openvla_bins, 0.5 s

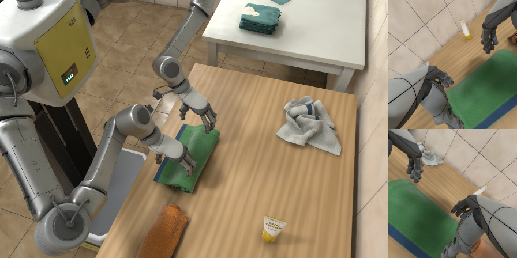R -63 114 1066, -2 62 78, 96 24 -17, 91, tips 10 -2 134, 25 105 136, 6 105 135, -12 104 132. L 5 -19 1172, -1 61 79, -89 -36 27, 91, tips 10 2 134, 25 -104 136, 7 -104 135, -11 -105 132. Base. Camera 990, -3 -63 -78

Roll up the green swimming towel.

148 133 122 128 127 126 222 128 128 128 128 128 128 128 128 128 128 128 128 147 133 122 129 129 131 223 128 128 128 128 128 128 128 128 128 128 128 128 128 128 128
